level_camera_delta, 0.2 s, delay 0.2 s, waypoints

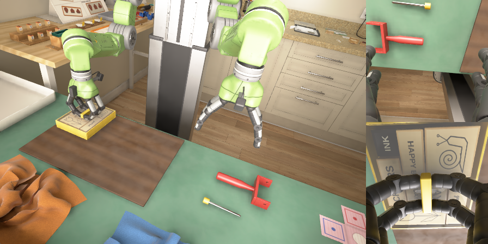R -273 516 670, 0 100 -1, 92 0 -40, 8, tips 18 -13 129, 18 11 130, -18 11 130, -18 -12 130. L 163 345 452, 0 100 0, -95 0 30, 126, tips 18 74 147, 18 -74 147, -18 -74 147, -18 74 147. Base. Camera 553, 8 59 80, 99 -14 0

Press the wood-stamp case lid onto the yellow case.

R500503500501500500492t500502499i500496498m500496498r500503498 L500500500500500500500 B500500500
